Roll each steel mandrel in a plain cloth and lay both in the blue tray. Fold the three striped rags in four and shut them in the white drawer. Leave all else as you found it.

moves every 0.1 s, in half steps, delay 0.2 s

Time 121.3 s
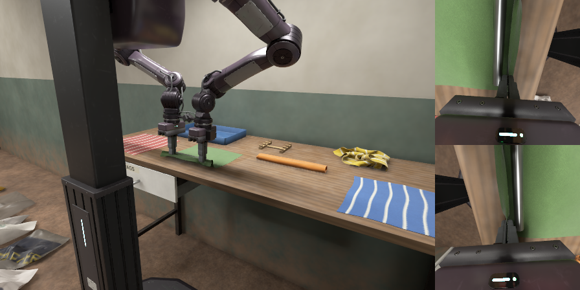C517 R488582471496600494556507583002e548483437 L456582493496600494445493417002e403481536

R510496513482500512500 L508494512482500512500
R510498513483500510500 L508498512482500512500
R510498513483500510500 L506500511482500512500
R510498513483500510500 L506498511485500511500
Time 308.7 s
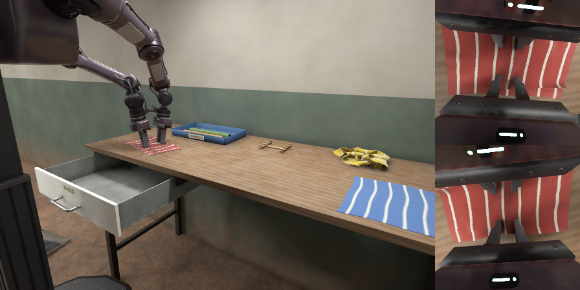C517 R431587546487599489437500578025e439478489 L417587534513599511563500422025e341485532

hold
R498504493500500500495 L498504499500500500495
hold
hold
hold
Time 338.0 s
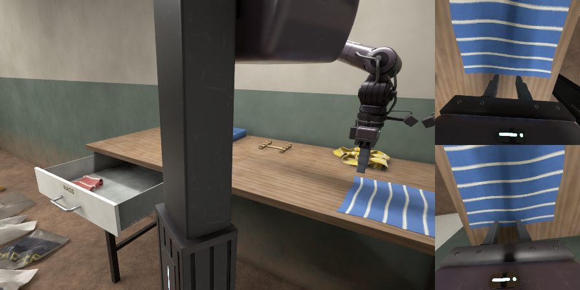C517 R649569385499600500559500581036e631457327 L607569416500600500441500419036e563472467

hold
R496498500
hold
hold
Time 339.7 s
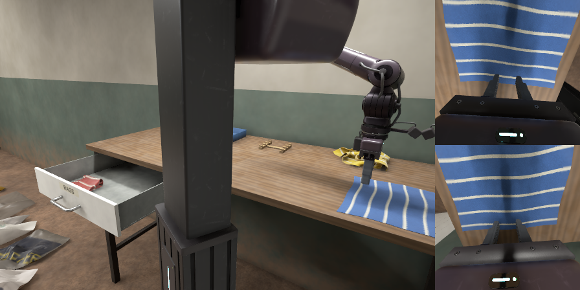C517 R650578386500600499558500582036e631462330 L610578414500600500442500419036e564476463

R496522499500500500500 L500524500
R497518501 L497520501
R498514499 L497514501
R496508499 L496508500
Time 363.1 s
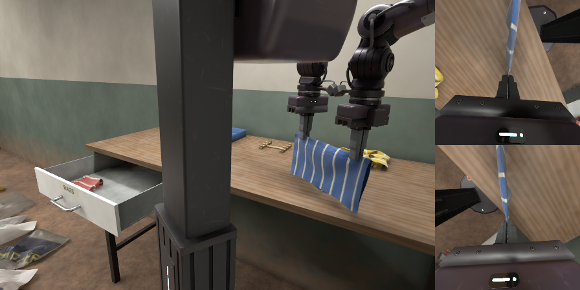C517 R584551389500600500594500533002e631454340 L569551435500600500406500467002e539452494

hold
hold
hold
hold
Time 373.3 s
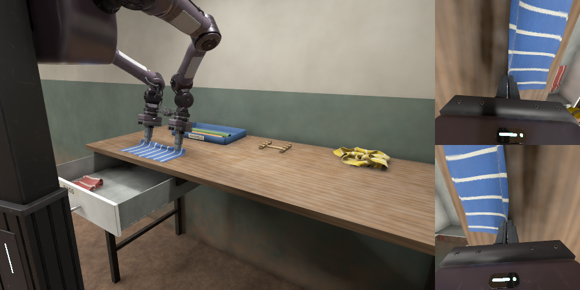C517 R458584511486597480554524581006e490471469 L418584538486597480446476420014e384477503

R498496499501500498500e488494508 L497496497503500499500
R500496500 L497494497
R501494503503500497500 L494492498503500499500
R501490503506500496500 L496490499505500498500
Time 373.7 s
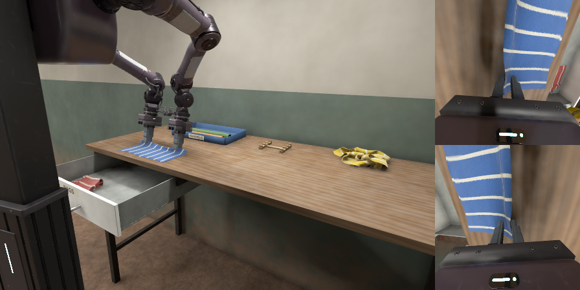C517 R458584511487597481554523581016e489469470 L418584538487597480446476419014e384476503

R503484503506500496500 L497486501506500496500
R503480503509500495500 L499480502509500495500
R503476503509500493500 L500476500509500493500
R502472501512500492503 L499470502513500490504
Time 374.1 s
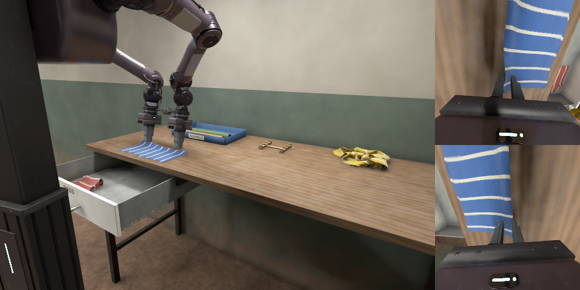C517 R459582512490598484554519582016e492467469 L418582539489598484445481419014e377472508

R500468500514500491500 L498466499514498491500
R500464500514498491506 L498464495514496491508
R497468501514490493500 L495468485513492490500
R493474502510484495504 L491474475508484490511
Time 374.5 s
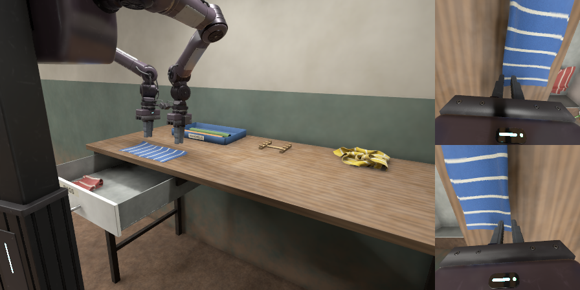C517 R459576513496600494555507583018e497462466 L419575540496600494445493417014e364466514

R492482503506478500500 L488482465503478493500
R490488505503472503504 L486486460500472496504
R490490505500470504500 L485490457497470497500
R490488505500470504504 L485490456498470495504
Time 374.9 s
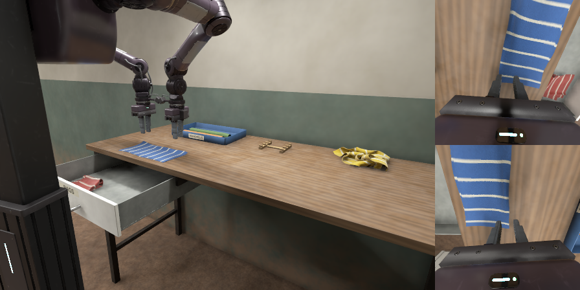C517 R458571514498600501543500590030e498458466 L417570534502600500456501410029e352464516

R490490505500470504500 L483490455500470496500
R488490504502470505500e490486509 L485490456499470497503
R490488505502470505500 L485490456497470497500
R490490505500470504500 L486490458498470495500
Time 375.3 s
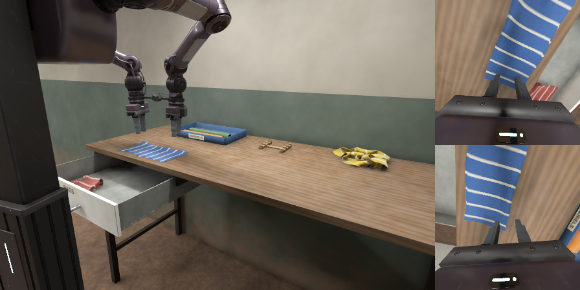C517 R456569516494600500521501598034e497456467 L413568525505600500479501402036e343465516

R488494504501468503500 L491494462500470496500
R485496505501468503503 L498498467499470497500e494506498
R481500503500470504500 L504502474499470497500
R480504503499470502500 L511504478501470498500
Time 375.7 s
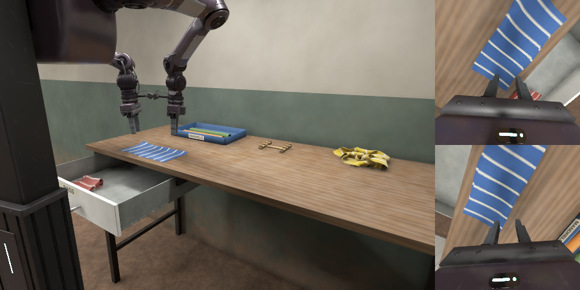C517 R453567517492600499497500600034e495453469 L411567516509600500502500400036e338467515

R480506503499470502500 L513506479501470498500
R479504505499470502500 L514504482501470498500
R480504503499470502500 L514504482501468498500
R478506502499470502500 L514506482501468498500
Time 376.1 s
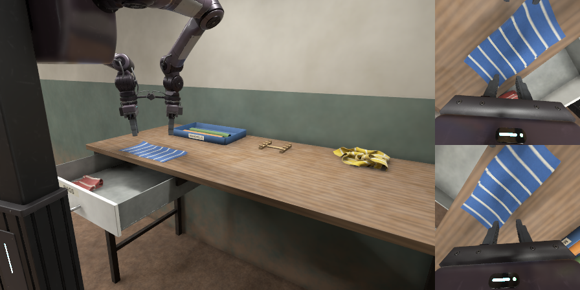C517 R449568518490599497477501597037e491454471 L413568512510599502522500402036e339470515

R479506505499470502500e474518511 L514506480503470497500
R479506505499470504500 L516504482503470497500
R480504503499470504500 L514506482501470498500
R480504503499470502500 L514506482501470498500
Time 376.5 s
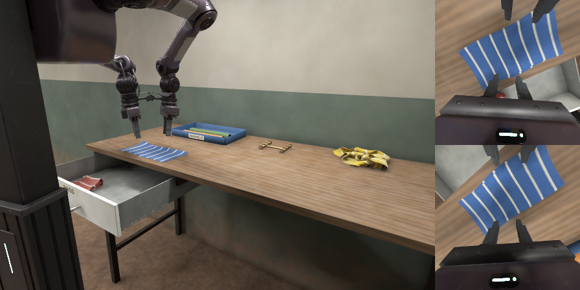C517 R444570520490599493452501588037e485456474 L417569508511599507547501412036e341474514

R480504503501472503500 L512506481501472498500
R481504503501474503500e476518508 L510504485501474498500e518508498
R487504501500480500500e481520503 L510502487501480498500
R492502499500488500500e483510506 L507500492501488498500
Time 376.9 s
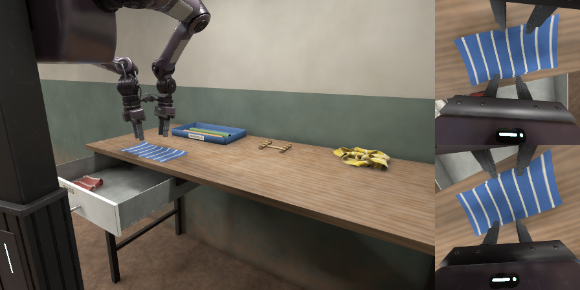C517 R440571521489599490434500575037e479457476 L420571505510599509566500425036e345478513

R496500499500494500500 L502500494500494500500
hold
hold
hold
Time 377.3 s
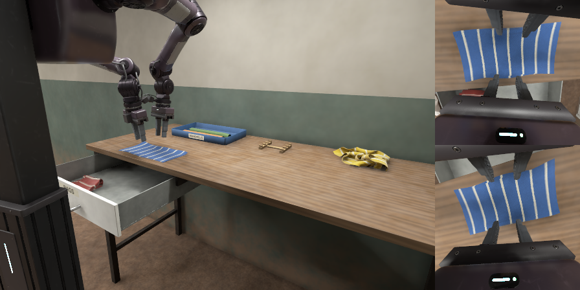C517 R438572521490599489428500569037e477458477 L421571504510599510572500431036e346478512

hold
hold
R503498497 L503500499
L506500502
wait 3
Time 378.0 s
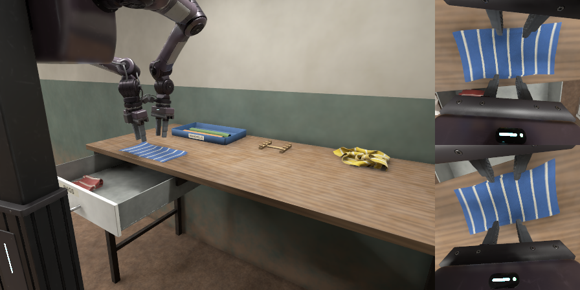C517 R438572521490599489428500569037e478458477 L422571504510599510572500431036e346478512

R499502497500498500500 L501504498500498500500
R499506497500494500500 L503508497500496500500
R496512499500490500500 L505514498502490501500
R496518499500488500500e481522503 L509520499503486499500
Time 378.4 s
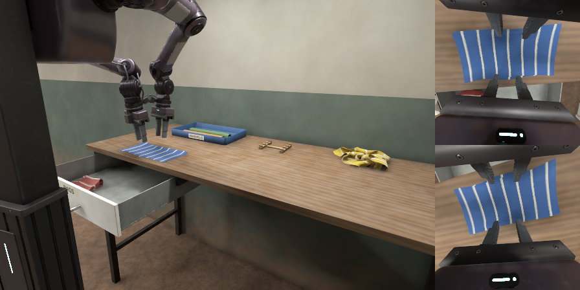C517 R438572521490599489426500568037e477458477 L422572504510599510573500432036e347479512

R496522499500486500500e483530500 L512524498501486498500
R494524498500486500500 L510526497500486500500
R494524498502488501500 L507526498500488500500
R497524497502490501500 L505526498500490500500
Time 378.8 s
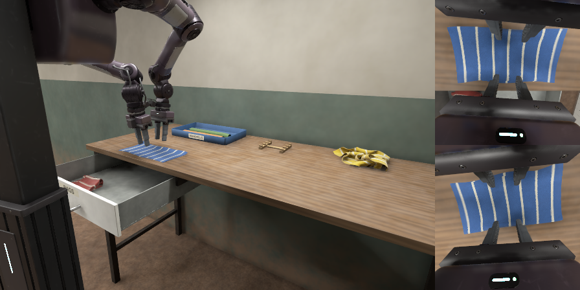C517 R437577522491599488420500560037e474463478 L424578504509599512580500440036e350482510

R499524497e486532497 L503522497
R501522498e486534497 L501520498
R501516496 L501516498
R501508496500500500500 L501510498
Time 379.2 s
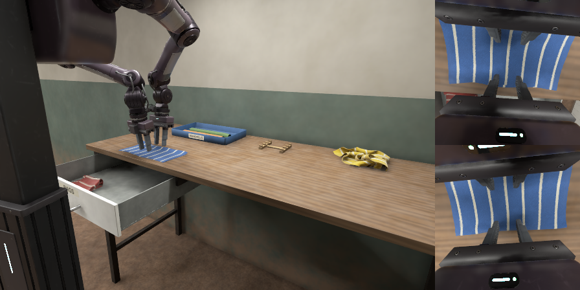C517 R437583522491599488417500556037e471468477 L425583504508599512583500444036e352485509

R501504498
R499500497
hold
hold
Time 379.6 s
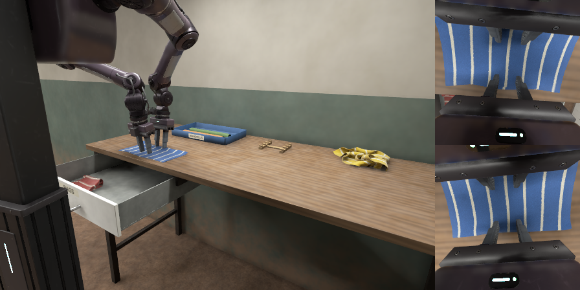C517 R437585522491599488417500556037e471469477 L425585504508599512582500443036e352486509

L499500497
R501504496 L501504498
R501512496 L501508498
R500516496 L501510498
R500514496500500500497 L499508497
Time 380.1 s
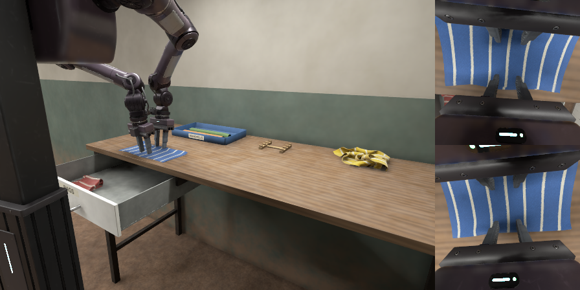C517 R437585522491599488417500556037e470470477 L425585504508599512582500443036e352486508

R499510497500500500496
R500510496500500500490 L498502499
R501508496 L500504500500498500500
R501506496500500500508 L500504500
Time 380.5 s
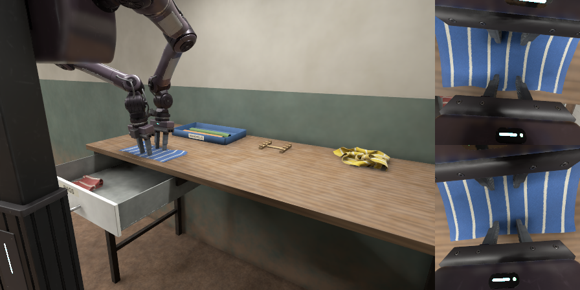C517 R437587522492599488417500556034e469472477 L425587504508599512582500443036e352487508

hold
hold
R501504496
hold
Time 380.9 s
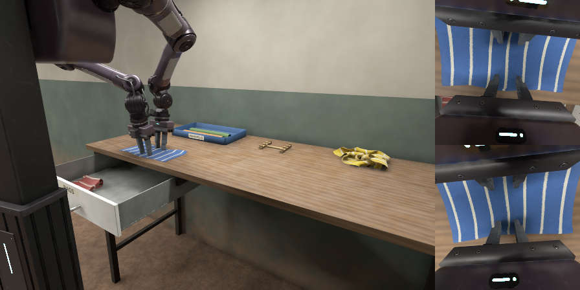C517 R437587522492599488417500556028e469471477 L425587504508599512583500444036e352487508

hold
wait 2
R501504496500500500497 L500504500502500501496
hold
hold
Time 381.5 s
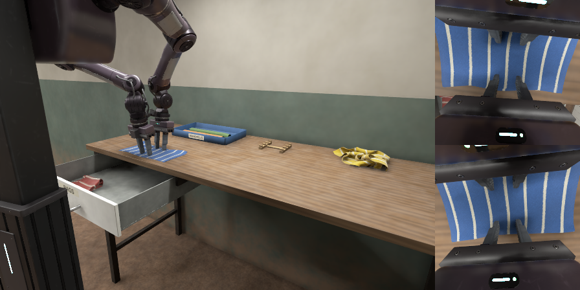C517 R437587522492599488417500556036e469471477 L425587504508599512583500444036e353487508

hold
hold
L498504499500500500500
R501504496500500500495 L498504499500500500496
